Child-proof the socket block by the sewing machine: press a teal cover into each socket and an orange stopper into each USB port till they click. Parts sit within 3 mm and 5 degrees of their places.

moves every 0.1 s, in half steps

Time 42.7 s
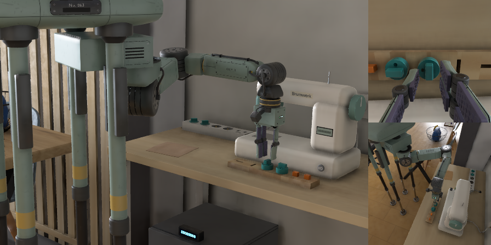C514 R567634691500600500426500568030e494572744

R500520500500500500489
R500514500500500500500
R500508500
R502504499
hold
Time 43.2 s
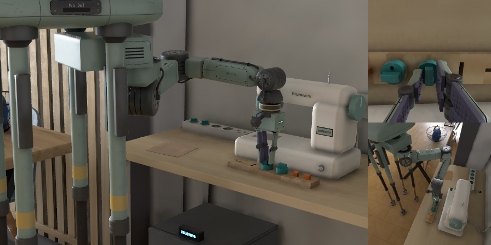C514 R567637691500600500426500568019e494574744

hold
R500500500500500500481
hold
hold
hold
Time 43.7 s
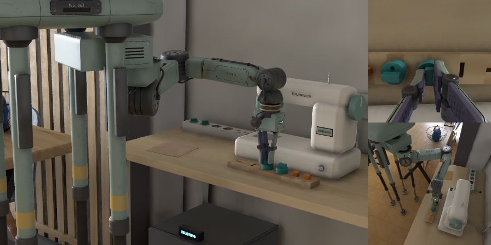C514 R567637691500600500426500568012e494574744

hold
hold
hold
hold
R500484500
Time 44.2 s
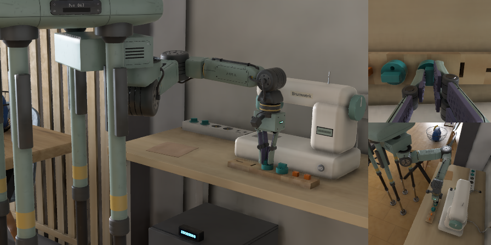C514 R567637691500600500426500568011e494574744

R496464501500498500500
R486448508500488500500e481468501
R468442517500478500500
R440448532500464500500
R414460549498450501500
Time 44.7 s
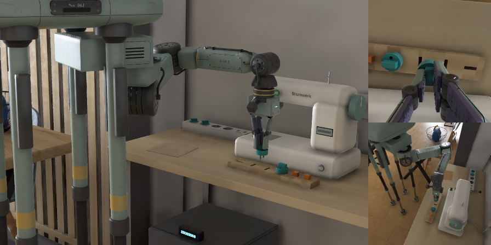C514 R561625694501600501417500556011e486567745

R399476566498436501500e366482510
R395488578501428502500e356484501
R400496589501420502500e356490488
R411500596499418503500e365498480
R418502608499412503500e377496471
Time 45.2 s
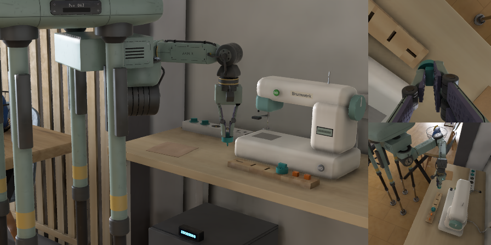C514 R535621715501600500400501492011e449565744

R433500613501414502500e402494470
R447500622501412502500e424492472
R462500627500412500500e453490478
R477500632502412499500
R491500630503416501500
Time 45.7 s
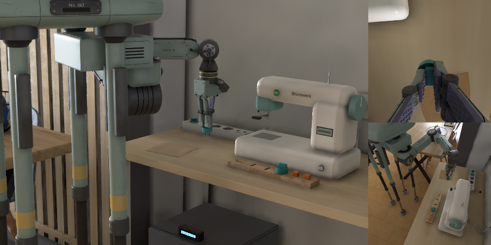C514 R522621746500600499435500424011e432563738

R504500634503420501500
R514500634502426499500e541496516
R523500633504432499500e555494519
R529500628504440500500e569498522
R535500622503456501500e581506524
